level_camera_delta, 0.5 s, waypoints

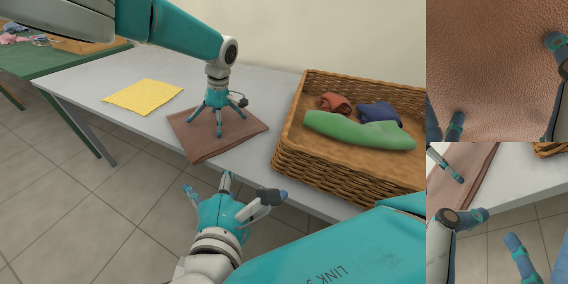R 36 286 149, 23 47 85, 8 86 -50, 27, tips 0 -21 123, 96 0 109, 0 20 123, -95 0 110. L 12 323 413, -2 100 1, 10 1 -99, 120, tips 0 67 123, 96 0 108, 0 -67 123, -93 0 111. Base. Head 13 46. Camera 342, 0 72 70, 100 0 0

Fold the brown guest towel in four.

R499500500500500500501t500500500i500500501m500500500r498500498 L507501485500476499500t500500499i500500500m500500500r497500497
